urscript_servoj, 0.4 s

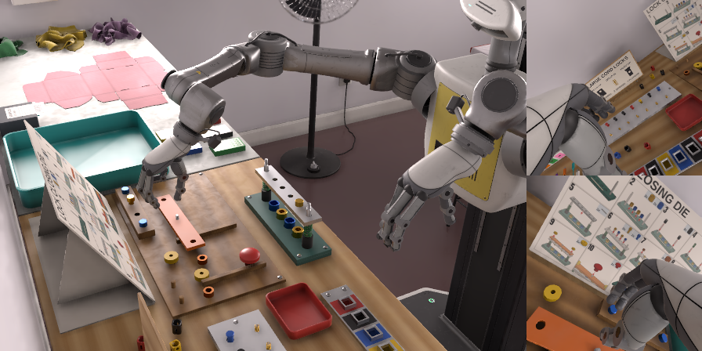R joints 85 54 -72 72 -109 66 -135, 780 -215 101, -1 0 -100, 100 -8 -1, 35, tips 14 25 134, 26 76 135, 6 76 136, -11 44 71. L joints 76 93 -38 134 90 -87 63, 518 319 296, 0 0 -100, -100 0 0, 104, tips 9 10 133, 25 -112 135, 7 -113 135, -11 -113 131. Torso joints 571. Base. Camera 1088 926 882, -37 -76 -53, -90 44 0
servoj([1.4835, 0.9467, -1.2540, 1.2547, -1.9024, 1.1519, -2.3634]) # right
rq_move(169) # right
set_thumb([0.014, 0.025, 0.134]) # right
set_index([0.026, 0.076, 0.135]) # right
set_middle([0.006, 0.076, 0.136]) # right
set_ring([-0.011, 0.044, 0.071]) # right
servoj([1.3288, 1.6175, -0.6658, 2.3341, 1.5760, -1.5268, 1.1018]) # left
rq_move(0) # left
set_thumb([0.009, 0.010, 0.133]) # left
set_index([0.025, -0.112, 0.135]) # left
set_middle([0.007, -0.113, 0.135]) # left
set_ring([-0.011, -0.113, 0.131]) # left
set_torso([0.571])
set_base([0.000, 0.000, 0.0000])

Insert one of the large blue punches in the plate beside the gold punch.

servoj([1.4372, 0.8676, -1.2407, 1.0030, -1.8755, 1.0398, -2.5523]) # right
set_thumb([0.014, 0.024, 0.134]) # right
set_ring([-0.011, 0.043, 0.071]) # right
servoj([1.3290, 1.6187, -0.6650, 2.3347, 1.5781, -1.5268, 1.1018]) # left
